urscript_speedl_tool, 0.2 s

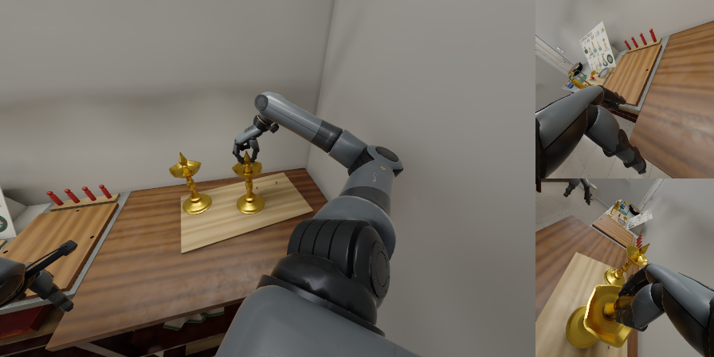R -79 365 591, 1 100 0, -100 1 -1, 22, tips 16 27 123, 25 66 125, 6 66 124, -13 40 60. L -496 461 164, 0 100 0, 91 0 -42, 96, tips 17 13 122, 29 -106 123, 6 -107 125, -18 -107 121. Base. Head -65 38. Camera 620, 0 61 79, 100 0 0

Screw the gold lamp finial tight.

speedl(in_tool([0.005, 0.000, 0.003, 0.01, -0.02, 2.03]), a=5) # right
rq_move(235) # right
set_thumb([-0.002, -0.020, 0.005]) # right
set_index([0.000, 0.008, 0.003]) # right
set_middle([0.000, 0.015, 0.006]) # right
set_ring([0.000, 0.005, -0.007]) # right
speedl(in_tool([0.000, 0.000, 0.000, 0.00, 0.00, 0.00]), a=5) # left
rq_move(0) # left
set_thumb([0.000, 0.000, 0.000]) # left
set_index([0.000, 0.000, 0.000]) # left
set_middle([0.000, 0.000, 0.000]) # left
set_ring([0.000, 0.000, 0.000]) # left
set_base([0.000, 0.000, 0.00])
set_head([0.00, 0.00])
